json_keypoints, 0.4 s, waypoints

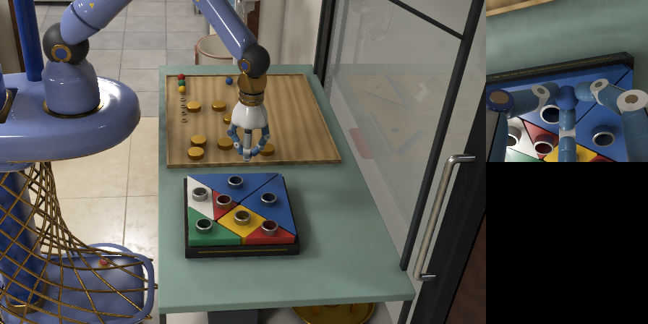R 502 -212 950, 0 0 -100, 75 -66 -1, 18, tips 0 -17 145, 15 9 145, -14 9 145. Base. Camera 311 -1436 1796, 12 81 -58, 99 -11 5
{"arm": {"points": [503.0, -212.8, 1069.7, 488.1, -199.8, 949.8, 516.7, -225.0, 949.6], "thumb": [0.0, -17.0, 144.9], "index": [14.7, 8.7, 144.6], "middle": [-14.5, 9.0, 144.7]}, "base": [0.0, 0.0, 0.000]}

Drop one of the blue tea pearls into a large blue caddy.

{"arm": {"points": [532.6, -306.3, 1072.0, 524.0, -298.8, 952.0, 541.5, -314.3, 952.0], "thumb": [0.0, 4.6, 132.3], "index": [-11.7, -6.8, 125.1], "middle": [12.0, -6.7, 125.3]}}
